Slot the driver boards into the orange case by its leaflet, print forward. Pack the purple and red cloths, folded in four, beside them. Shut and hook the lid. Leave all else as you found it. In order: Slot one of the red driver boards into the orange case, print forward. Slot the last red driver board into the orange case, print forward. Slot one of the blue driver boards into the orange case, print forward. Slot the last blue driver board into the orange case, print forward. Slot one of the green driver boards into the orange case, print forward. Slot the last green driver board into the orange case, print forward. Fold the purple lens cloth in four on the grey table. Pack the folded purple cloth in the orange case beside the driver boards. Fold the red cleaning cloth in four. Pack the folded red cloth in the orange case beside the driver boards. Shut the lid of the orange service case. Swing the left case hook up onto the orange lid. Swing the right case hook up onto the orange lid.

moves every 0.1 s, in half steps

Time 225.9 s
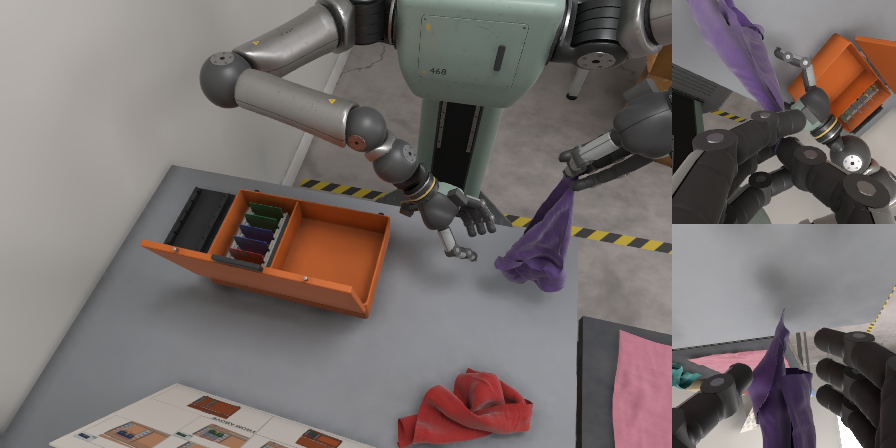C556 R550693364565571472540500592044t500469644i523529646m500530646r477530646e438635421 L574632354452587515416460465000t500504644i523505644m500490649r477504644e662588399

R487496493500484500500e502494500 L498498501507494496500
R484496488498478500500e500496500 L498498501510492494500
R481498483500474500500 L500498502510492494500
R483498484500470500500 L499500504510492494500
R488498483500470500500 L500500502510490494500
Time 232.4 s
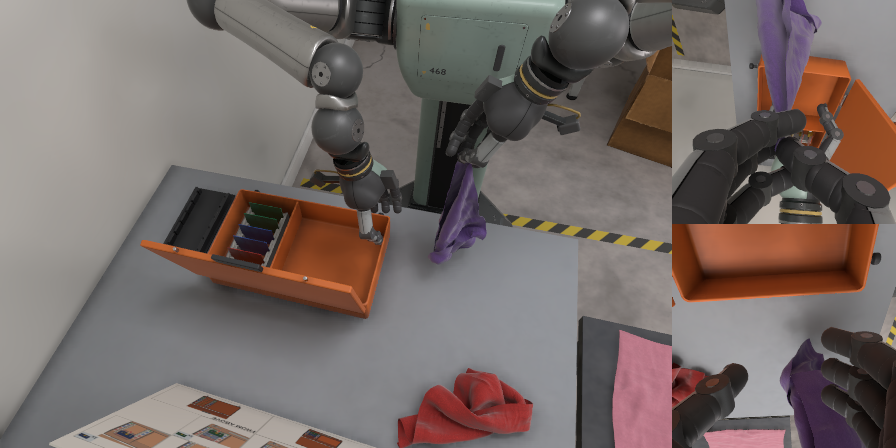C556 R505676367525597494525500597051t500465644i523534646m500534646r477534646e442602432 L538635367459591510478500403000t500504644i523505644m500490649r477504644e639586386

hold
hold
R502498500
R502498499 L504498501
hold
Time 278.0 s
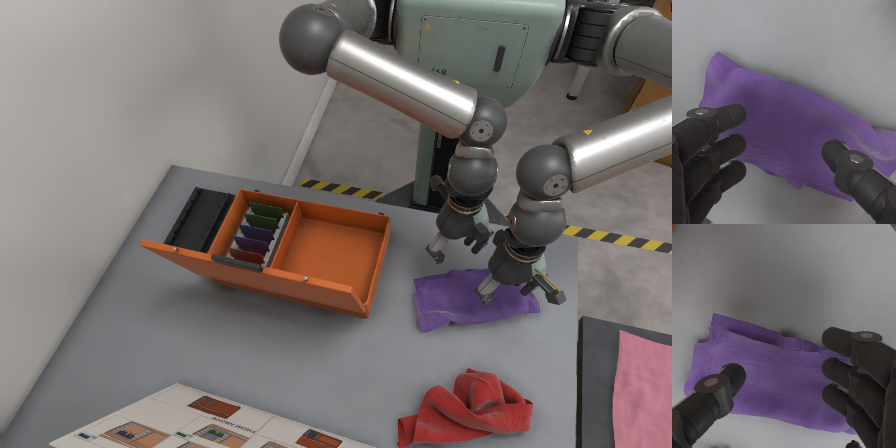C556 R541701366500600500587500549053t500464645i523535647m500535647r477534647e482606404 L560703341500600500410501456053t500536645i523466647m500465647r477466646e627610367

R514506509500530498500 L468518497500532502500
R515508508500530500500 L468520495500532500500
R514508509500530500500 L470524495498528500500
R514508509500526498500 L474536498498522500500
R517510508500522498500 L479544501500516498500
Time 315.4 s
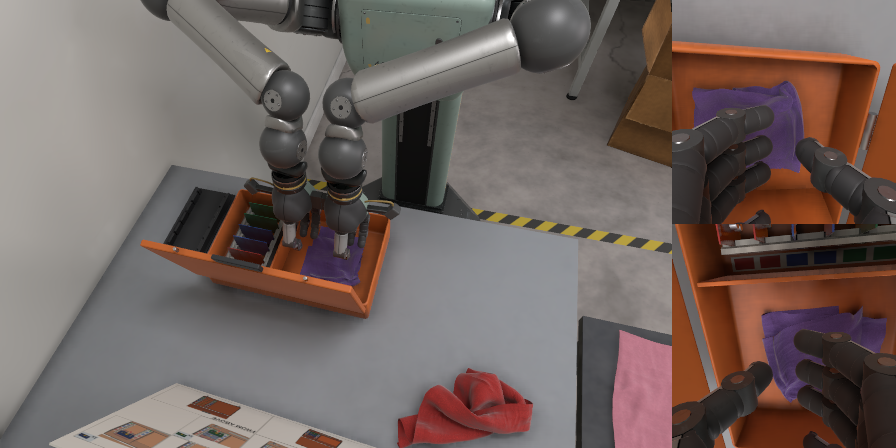C556 R465693371496599486526514595016t500483645i523516647m500516647r477516647e422598435 L489694362496599487473486405016t500517645i523484646m500484647r477484646e561598385

R498526508487500501500e482514506 L494528507488500506500
R498530508485500501500e480518506 L497530505486500505500
R501530506485500501500 L497530503486500505500
R501532506485500501500 L497532505486500505500
R501532506485500501500 L499534506486500505500
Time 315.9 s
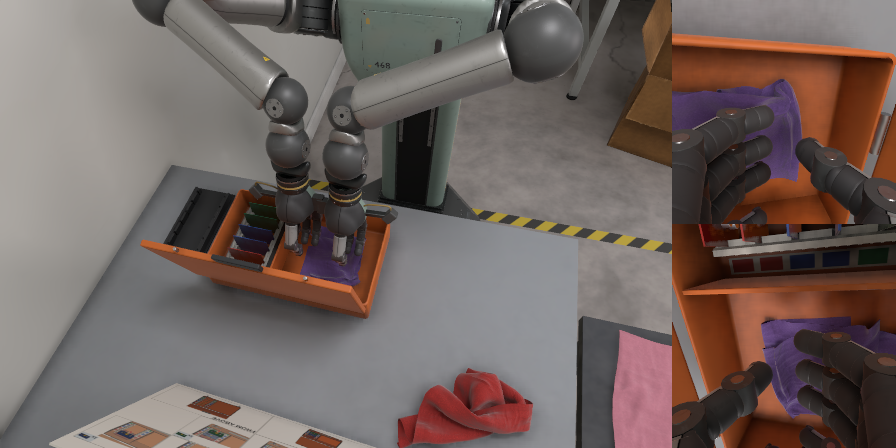C556 R465701372496596474526526593016t500483645i523516647m500516647r477516647e418602436 L487702363492597475474474407016t500517645i523484646m500484647r477484646e560601383

R499534506487500501500 L501534504487500503500
R501534502489500502500 L501534502489500502500
R501534502491500502500 L501534502493500503500
R501532502 L502532500
R501532502 L502530500
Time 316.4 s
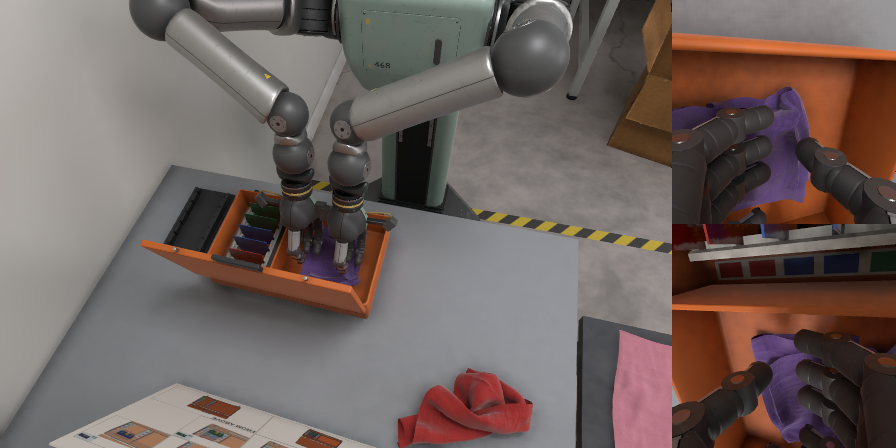C556 R464711372495594466525534590016t500483645i523516647m500516647r477516647e415607434 L487712363490594468475466409016t500517645i523484646m500484647r477484646e557606382

R502522500 L501522502
R501514502 L501514502e492506500
hold
hold
R502498500
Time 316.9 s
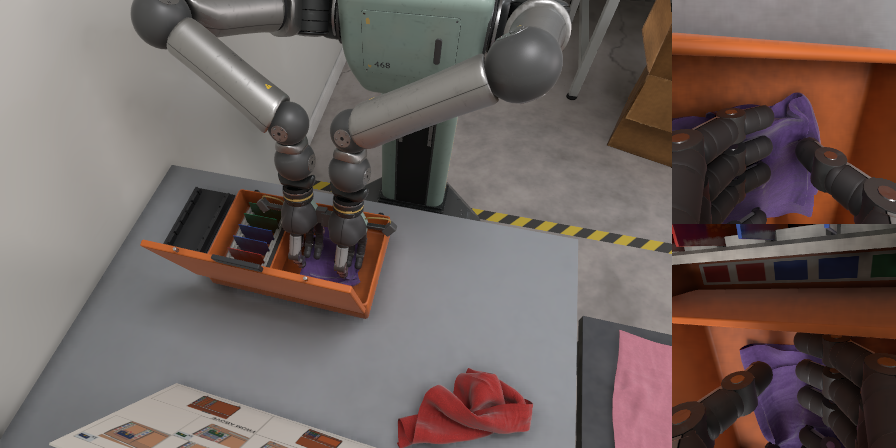C556 R464715372495594466525534590016t500483645i523516647m500516647r477516647e415610433 L487715364490594468475466409016t500517645i523484646m500484647r477484646e555607382

hold
R502500500 L502500500
R504506501 L502506500
R504510501e504502493 L502510500
R501506502 L502508500
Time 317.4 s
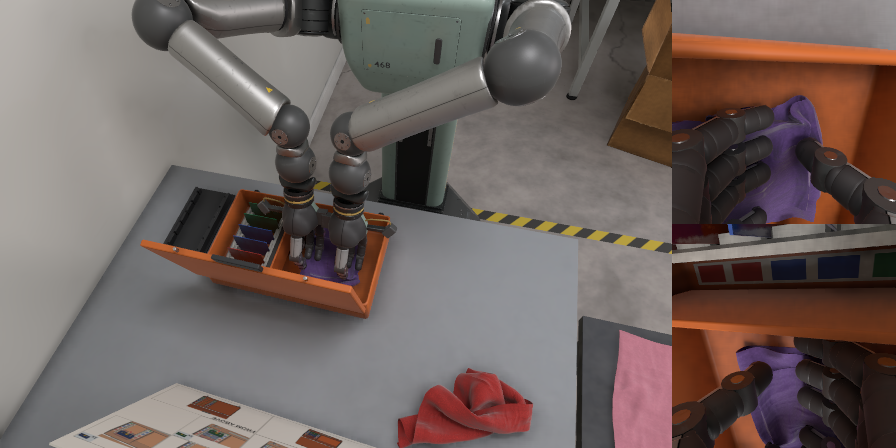C556 R464716372495594466525534590016t500483645i523516647m500516647r477516647e416610432 L487717363490594468475466409016t500517645i523484646m500484647r477484646e555608381

R501500502
hold
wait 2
R502504500 L504502501
R502508500e493520496 L503506503
L501506502
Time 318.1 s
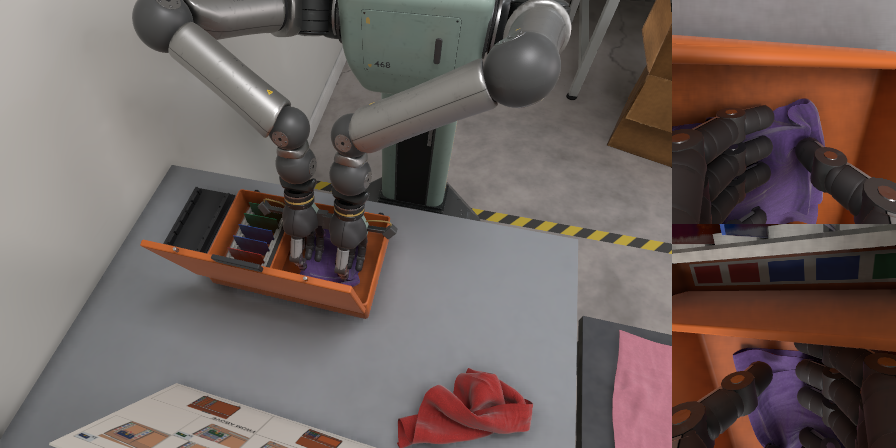C556 R464718372495594466525534590016t500483645i523516647m500516647r477516647e415612432 L487718363490594468475466409016t500517645i523484646m500484646r477484646e555609381

hold
hold
R502500500
Li500499501m500498501r500500501
hold
Lr500499501
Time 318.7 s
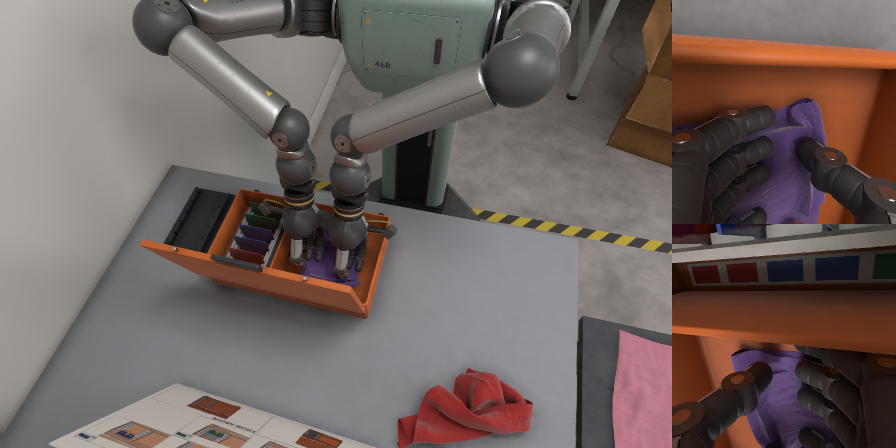C556 R464718372495594466525534590015t500483645i523516647m500516647r477516647e415612432 L487718363490594468475466409015t500517645i523485647m500485646r477485647e555609381

Li500498501
hold
hold
Lm500497501
hold
Rm500501500 Lr500498500
hold
Li500498500
Lm500497501
hold
hold
Li500498501m500497501
hold
Lm500496501
hold
Lr500499501
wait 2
Rm500500501
hold
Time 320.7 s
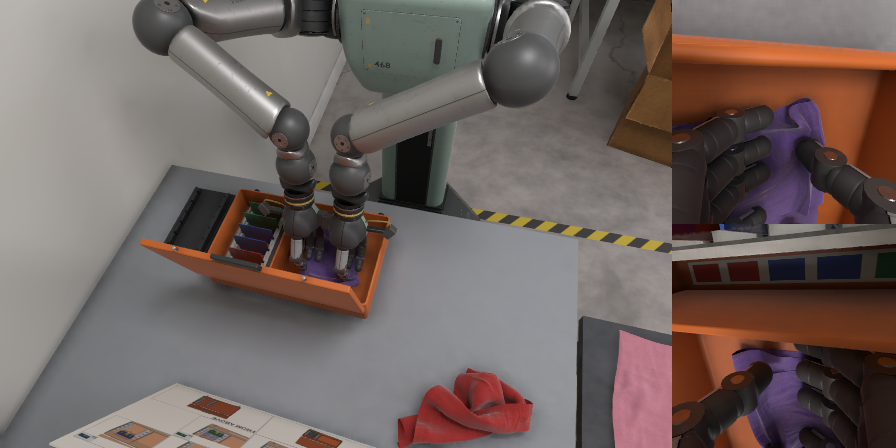C556 R464718372495594466525534590016t500483645i523516647m500516647r477516647e415612432 L487718363490594468475466409016t500517645i523484647m500484646r477484647e555609381

hold
Rr500501499
Rm500501500
Lm500497501
Rr500500501 Lm500497502r500499500e501508496
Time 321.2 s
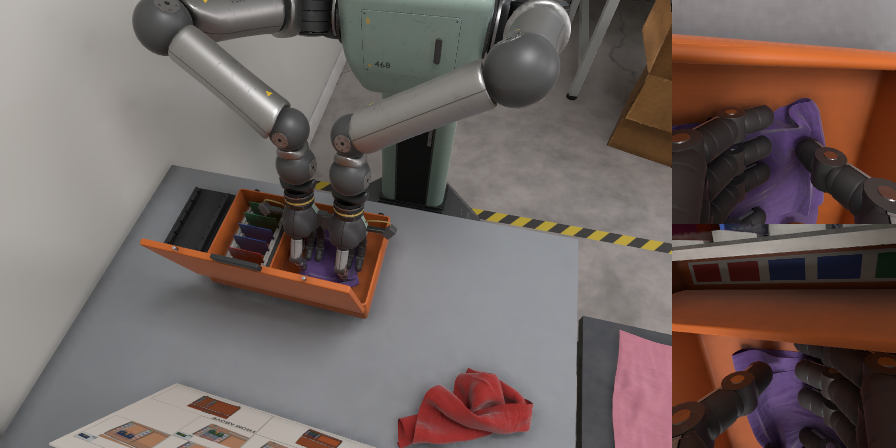C556 R464718372495594466525534590015t500483645i523516647m500516647r477516646e415612432 L487718363490594468475466409016t500517645i523484647m500484646r477484647e555609381

Le505524487
Le511536480
R502500500m500501500 L502502500499498496500e499532487
R501504502 L502502500495494486500m500497501e465518508
R501506502500498498500m500502500 L501502502494494482500
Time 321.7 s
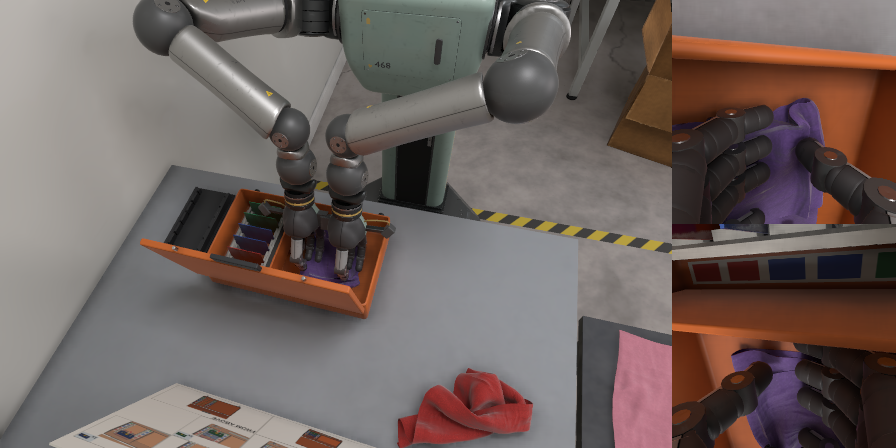C556 R464718372495594466525534590015t500483645i523515646m500515646r477516647e415613432 L487718363495594466475466409016t500517645i523483647m500484647r477484646e554614379

L499502504496496489500i500499500r500499500
L501502502499498496500i500501500r500499501
R502504500i500503501m500503501
Rr500502500
hold
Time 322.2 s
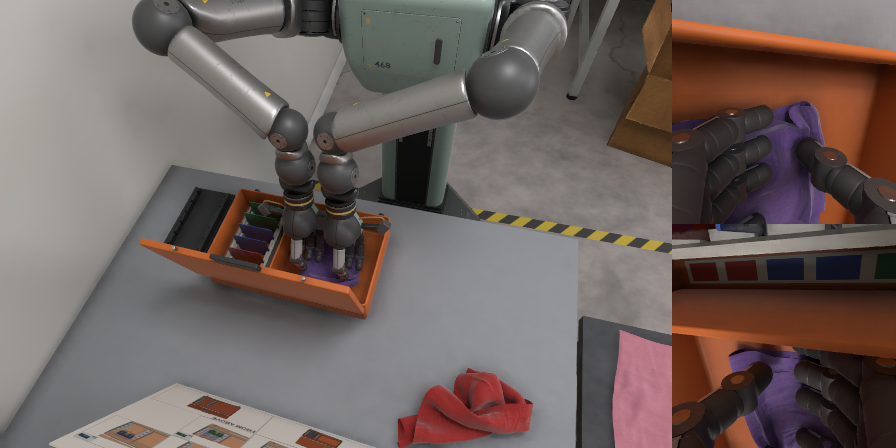C556 R464718372496594466525534591014t500483645i523514646m500515646r477515646e414613432 L487718363500594465475466409016t500517645i523484647m500484647r477486646e550614381

Ri500504502m500504502r500503501 Lm500498500r500497501
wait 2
R500504498i500505502m500504502 L500502498r500496501
R499504496 L499502494
R498504491m500504502 L498502489r500496502
R497506487 L499502487
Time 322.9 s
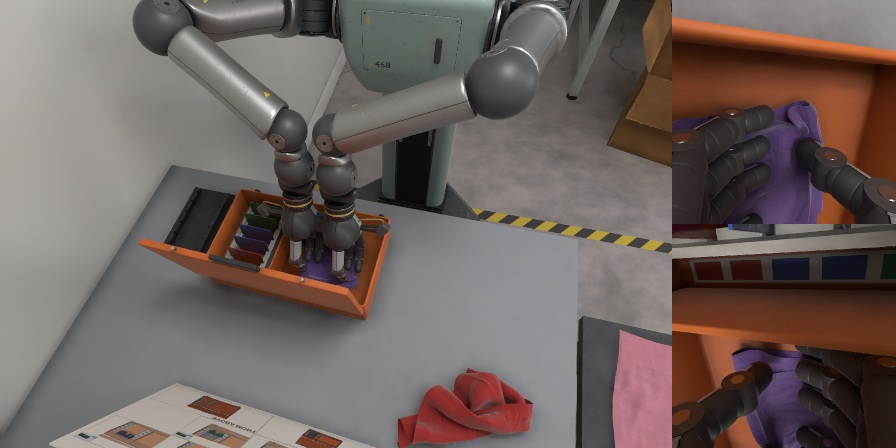C556 R464718371496594466525534591016t500483645i523516647m500516647r477516647e415613432 L486718362500594465475466409017t500517645i523484647m500483647r477484646e549614381

R495506485i500504502m500504501 L497502485
R495506485 L497504485m500501500
R495506485 L497504487
R496506489 L498504489r500496502
R497506493m500503501 L500504492m500501500
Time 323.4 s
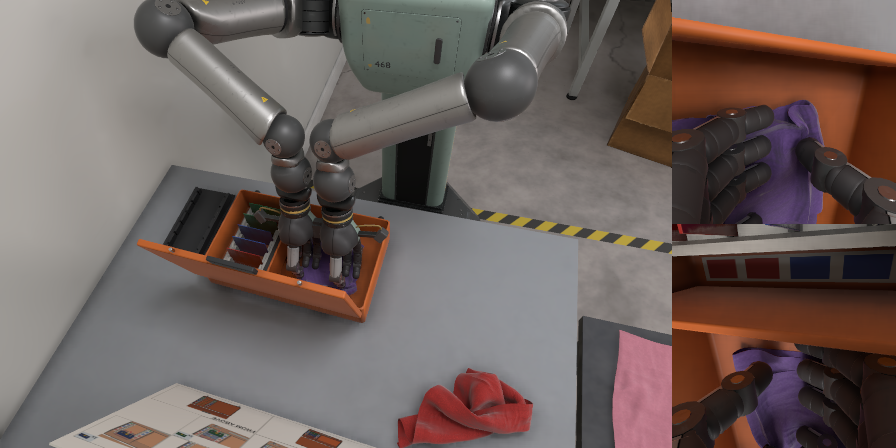C556 R463718367496594466525534591017t500483645i523516647m500517647r477517647e415614431 L485718358500594465475466409017t500517645i523484647m500483647r477484646e549615381

hold
R500506498498500500500m500502501
hold
Ri500504501
Rm500502501r500500499 Lr500495502
hold
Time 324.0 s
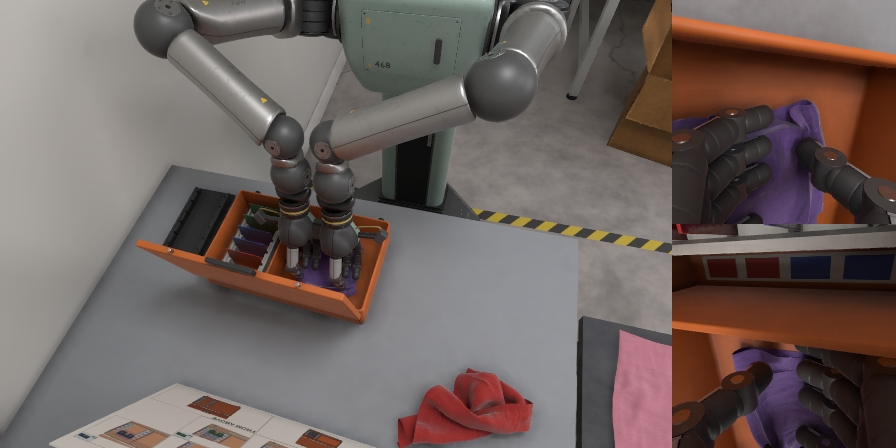C556 R463718367496594466525534591016t500483645i523516646m500516647r477516646e415614431 L485718358500594465475466409016t500517645i523484647m500484647r477485646e549615381

Rm500502501 Lr500494502
hold
Rr500500501
Lr500493502
hold
hold
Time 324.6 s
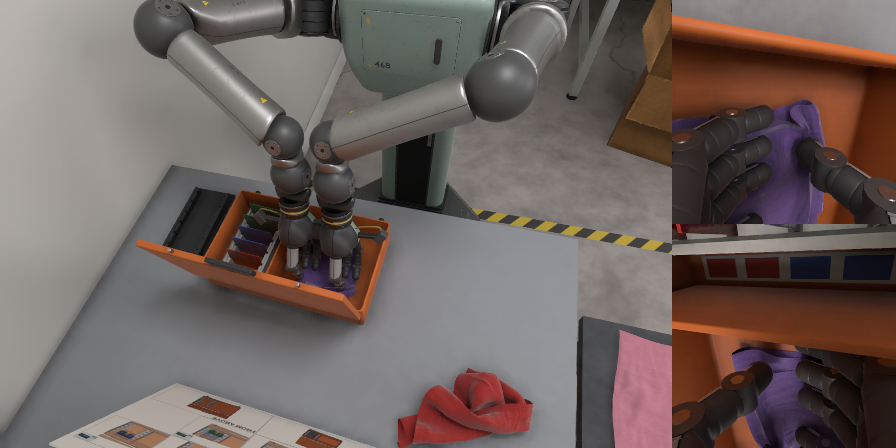C556 R463718367496594466525534591016t500483645i523516646m500516647r477516647e415614431 L485718358500594465475466409016t500517645i523484647m500484647r477485646e549615381

Lr500492502
hold
Ri500505502
hold
Lr500492502
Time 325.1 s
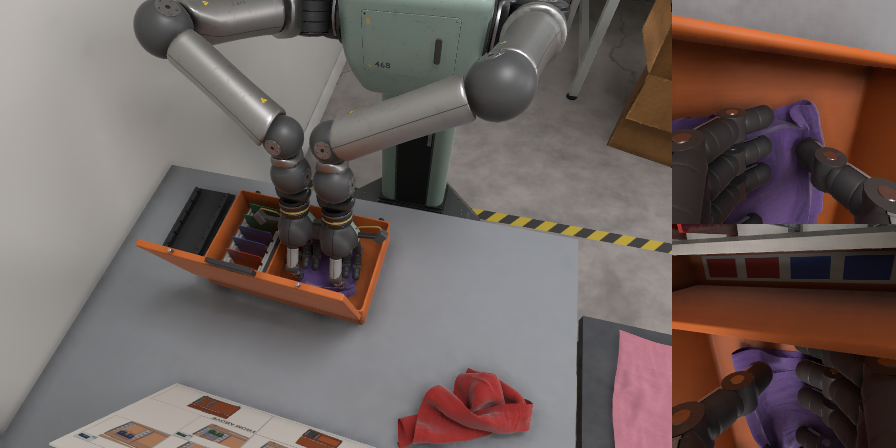C556 R463718367496594466525534591016t500483645i523516646m500516647r477516647e415614431 L485718358500594465475466409016t500517645i523484647m500484647r477485646e549615381

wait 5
Lr500492503
Rr500499500
Ri500505503
hold
hold
Rr500501500
Ri500506502
Rm500502500
hold
hold
hold
L503504503
R500504500500500500500t500498500i500508502m500503501r500502500 L503502503t500502500i500498500m500498500r500490503
R502498500502500500500t500494500i500513502m500508501r500505500 L503498503502502500500t500506500i500495500m500495500r500485502
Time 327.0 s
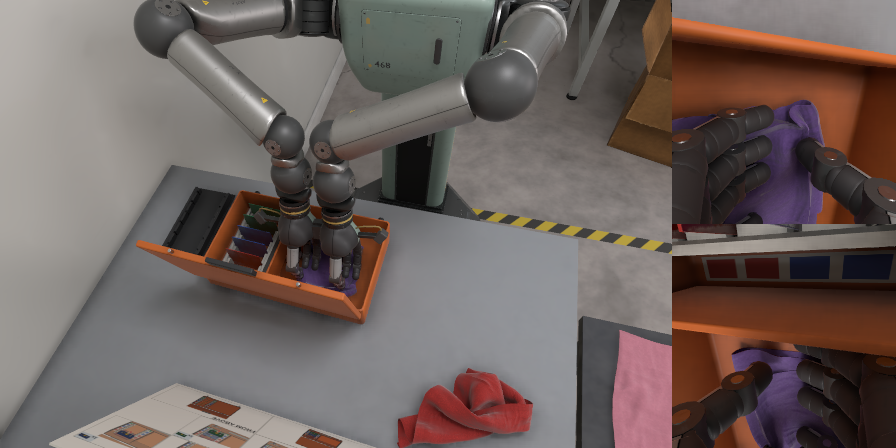C556 R463718367496594466525534591017t500482645i523516647m500517646r477516647e415614431 L485717358500594465475466409017t500518645i523484647m500484647r477484647e549615381

R502490500503502503500t500491500i500518501m500512500r500509500 L503492503503502503500t500509500i500491499m500491499r500481501
R503476503505502505500t500489500i500521500m500516500r500511500 L503482503504504507500t500511500i500490500m500490500r500478500
R505466503507502506500i500517499m500509500r500508500 L505474503508504510500t500508500i500492500m500492500r500482500
R507462504510502502500i500502499m500502500 L505470503510504509500r500494499
R507466504515500499500i500494499m500498500 L503470505513504505500r500506499
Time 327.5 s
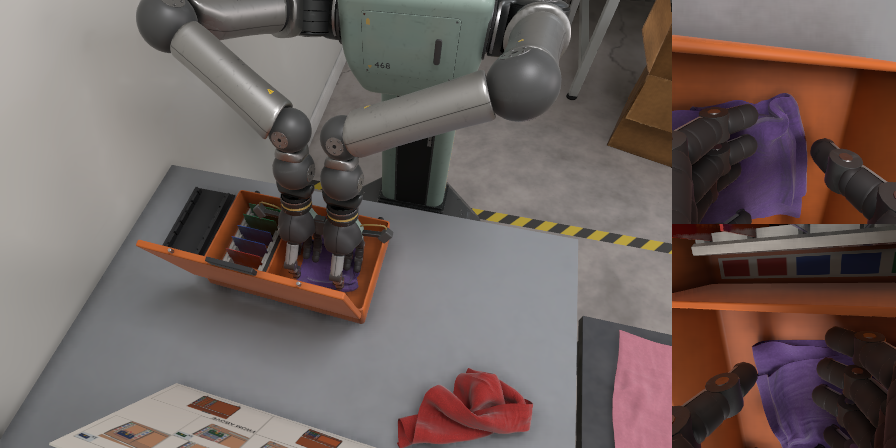C556 R463712367492596471526530592042t500471645i523537647m500531647r477528647e419609430 L486713358493595470475470408038t500529645i523473647m500473647r477461647e557613379

R504470507515500497500i500492500m500497500 L504472507515502499500r500510499
R506472512515500495500i500494500 L508474510515500495500r500509500
R509472516515500495500e510482500 L509474516518500494500r500505500
R512474519515500495500 L512476521518500494500
R513478524515500495500 L515478524517500496500
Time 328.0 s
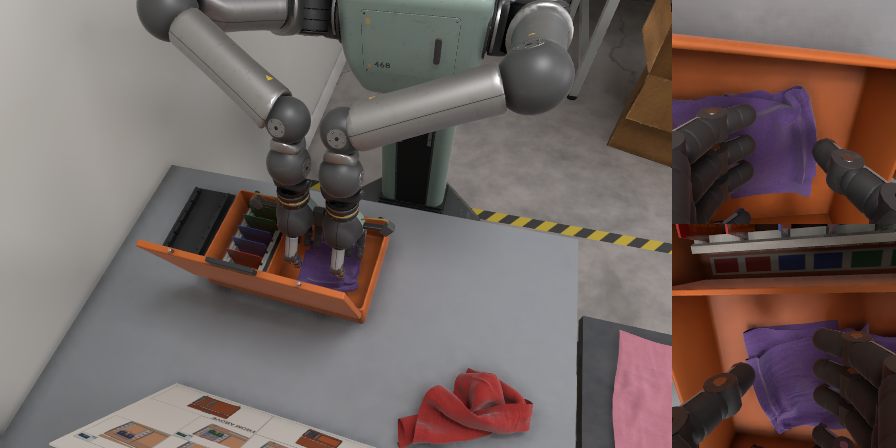C556 R465704371496599486527515595040t500470645i523528647m500528647r477528647e421605431 L487706362496599485473485405040t500530645i523472647m500472647r477471647e560610379

R513482526515500495500 L516480526517500496500
R512486527515500495500 L518482527515500495500
R514492526515500495500 L516486528514500495500
R512496521511500496500 L513490522511500496500
R507498514 L509494514507500497500
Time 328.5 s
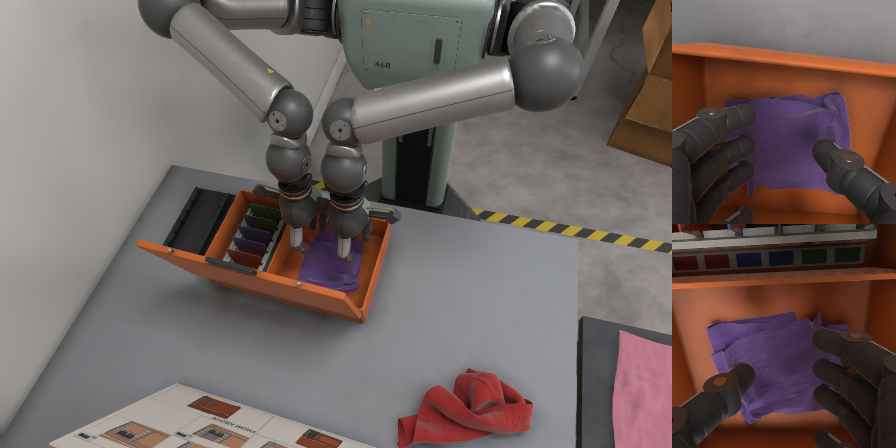C556 R468701377500600499527501596040t500470645i523528647m500528647r477528647e422604431 L491702369499600499473499404040t500530645i523472647m500472647r477472647e562609378

R504498507502500500500
hold
hold
Rt500501500i500499500m500499500r500499500 Li500501500
R501502502 L503502503t500497500i500503500m500503500r500504500
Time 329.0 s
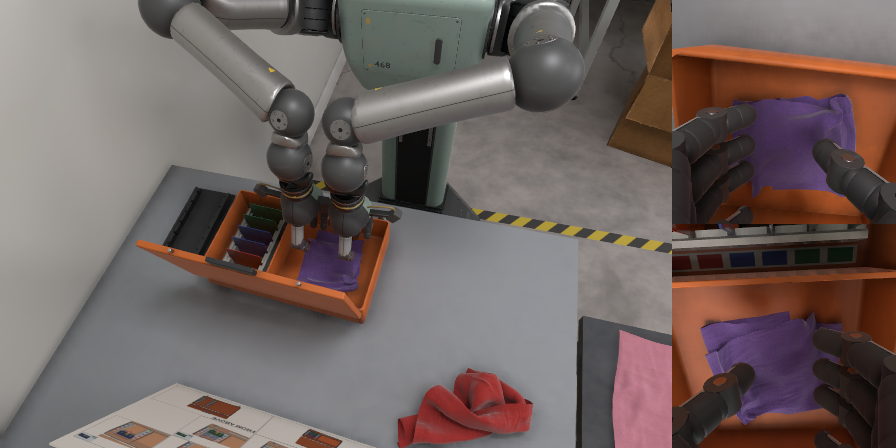C556 R468701378500600500527500596040t500470645i523528647m500528647r477528647e422603431 L491702370500600500473500404040t500530645i523472647m500472647r477472647e562609378

R503506505t500504499i500498499m500497499r500498499 L503506507t500496499i500502499m500502499r500502499
R504514509498500500500t500502500i500498500m500498500r500498500 L502512509498500501500t500499500i500501500m500501500r500501500
R506518512i500499500m500499500r500499500 L502518511t500499500i500501500r500501500
R507522512496502499500t500506499i500497500m500497500r500497500 L504522511498500501500t500495499i500503500m500503500r500503500
R508524510t500501500i500499500m500499500r500500501 L504524511497502503500t500499500i500501500m500501500r500501500
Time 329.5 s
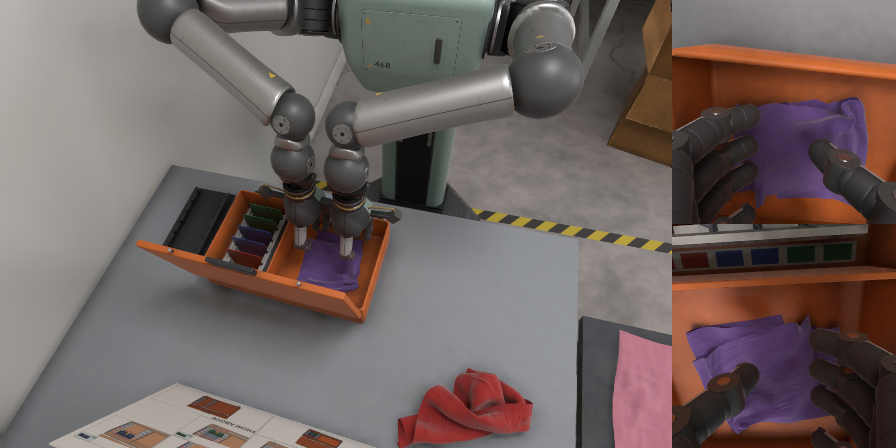C556 R469706380500600498528502596033t500474645i523525646m500525647r477525646e420606430 L492707372499600498473498404034t500526644i523475646m500475646r477475646e562611377

R506526510496502499500t500505499i500497500m500497500r500497500 L504524511t500498500i500501500m500501500r500501500e501510496
R506524510t500499500i500499500m500499500r500499500 L502524509498502501500t500501501
R504524507m500501500 L503524507498500501500
R503526505498500500500i500501500m500501500 L503524505498500501500
R503526505e502510492 L503524505
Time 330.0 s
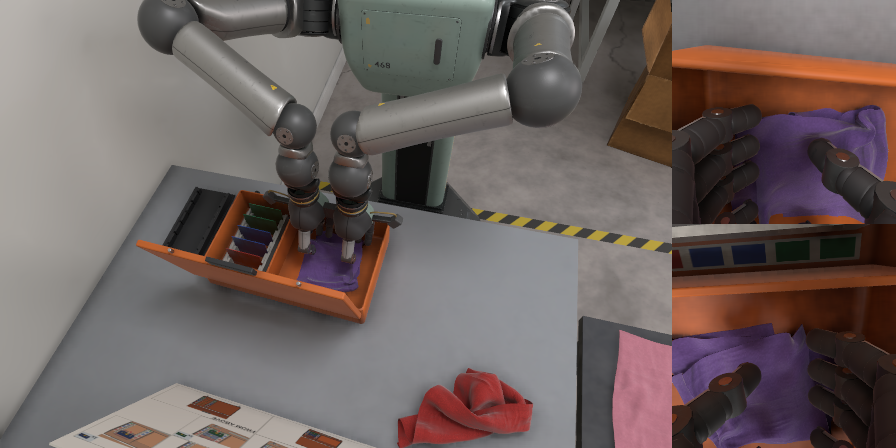C556 R470714382501600496528504596032t500474644i523524646m500525647r477524647e419610429 L492714373497600496472496404034t500526645i523476646m500475646r477475646e562614376

R503524505 L503524505
R501524504 L503524505
R501524502 L501522502
R502516500 L502518500
R502510500 L502510500
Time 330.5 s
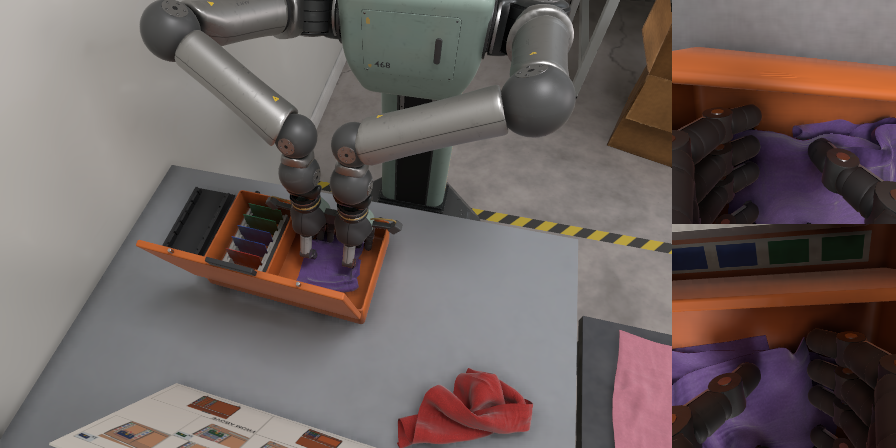C556 R470719382501600496528504596032t500474644i523524646m500524646r477524647e419613428 L492719374497600496472496404033t500526645i523476646m500476646r477476646e561618375

hold
Rr500501500
Ri500501501 Lm500499501
Rm500502501 L501504502i500499500
Ri500502502
Rm500503502 Lr500498501
Rt500499501r500502501 Lm500498502
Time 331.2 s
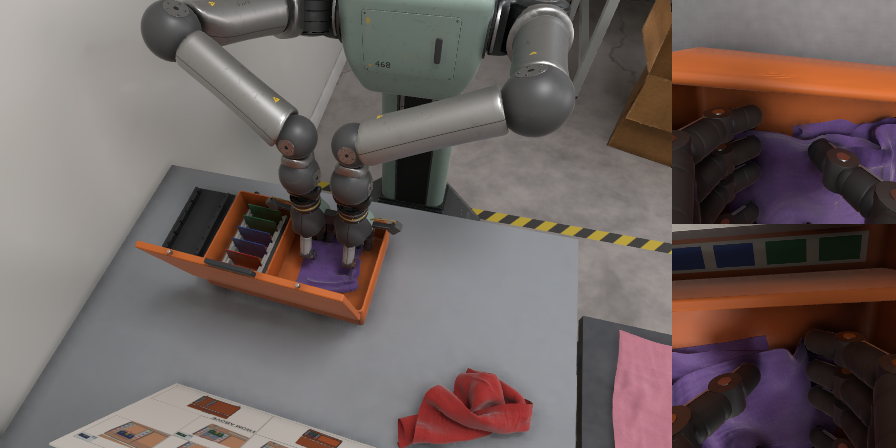C556 R470719382501600496528504596031t500474645i523523646m500523646r477524646e419613427 L492719373497600496472496404032t500526645i523476646m500477646r477476646e561618375

Ri500503502 Lt500500499m500497502
R503508503498500500500m500504502
Ri500504502
Rt500501500m500505502r500501500
Ri500505502 Li500498501m500496502r500498501
Lt500500501
Rm500506502
Ri500506502 Lm500495502
Rr500499500 Lr500498500
Rm500507502 Li500499500
Ri500507502 Lm500494501
Lr500498500
Li500499499
Ri500507502m500507502
hold
Ri500507502m500507501 Lm500495502
hold
